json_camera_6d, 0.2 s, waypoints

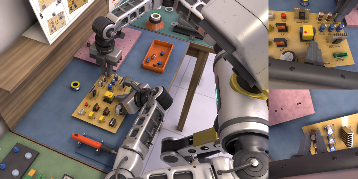R -106 -68 1016, -3 65 76, 90 35 -25, 14. L -52 31 947, -62 2 78, 63 -58 51, 0. Base. Camera 1535, 3 -64 -76
{"right": {"position": [-0.106, -0.068, 1.016], "rotation": [0.428, -0.680, 0.595, 0.903, 0.347, -0.253], "gripper": 0.014}, "left": {"position": [-0.052, 0.031, 0.947], "rotation": [-0.465, -0.811, -0.355, 0.628, -0.584, 0.514], "gripper": 0.000}, "base": [0.000, 0.000, 0.000]}

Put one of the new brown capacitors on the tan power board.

{"right": {"position": [-0.106, -0.068, 1.015], "rotation": [0.429, -0.681, 0.594, 0.903, 0.345, -0.256], "gripper": 0.000}, "left": {"position": [-0.053, 0.036, 0.952], "rotation": [-0.476, -0.812, -0.338, 0.627, -0.583, 0.517], "gripper": 0.000}, "base": [0.000, 0.000, 0.000]}
